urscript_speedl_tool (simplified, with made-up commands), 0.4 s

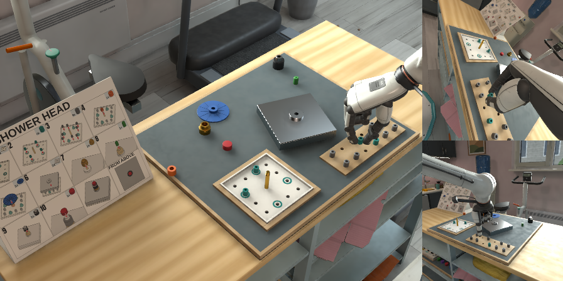R 390 1067 1119, 1 100 0, -100 1 9, 0, tips 21 50 176, 23 81 178, 9 63 90, -14 59 80, -31 59 73. Base. Camera 2008, 0 69 72, 100 0 0

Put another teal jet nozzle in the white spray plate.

speedl(in_tool([0.118, 0.193, -0.018, 0.01, -0.01, 0.22]), a=5)
rq_move(255)
set_thumb([0.000, 0.000, 0.000])
set_index([0.000, 0.000, 0.000])
set_middle([0.000, 0.000, 0.000])
set_ring([-0.002, 0.004, -0.001])
set_little([0.000, 0.000, 0.000])
set_base([0.000, 0.000, 0.000])
